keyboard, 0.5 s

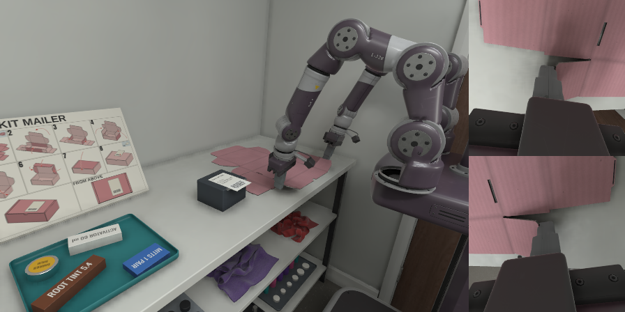R 430 392 1099, -26 96 -2, 64 19 74, 0. L 170 392 816, 1 96 27, 69 -20 70, 0. Base. Camera 423, 1 34 94, 100 -4 0

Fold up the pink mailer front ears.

R> a28 r35 s30 i1 l1 L> d27 r35 w30 k2 j2 z5
